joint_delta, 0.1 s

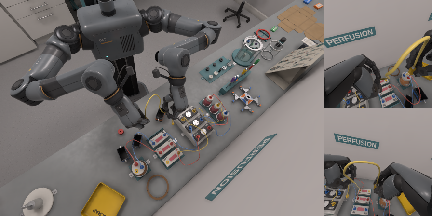R joints 74 57 -43 117 69 -80 82, 581 -23 1222, 1 42 -91, 100 -1 1, 0, tips 15 42 122, 25 61 126, 6 48 120, -14 43 56. L joints 74 67 -49 121 70 -79 95, 585 77 1188, 4 -43 -90, -96 -26 8, 0, tips 17 -39 108, 24 -51 109, 6 -45 65, -13 -42 58. Torso joints 665. Base. Camera 778 -64 1780, -35 20 -92, 38 92 6

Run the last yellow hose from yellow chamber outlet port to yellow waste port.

R559484524449547456480500t512544470i497464481m500485489r500500500 L448520515519489560518501t500495498i500505497m500500500r500500500 B500500500
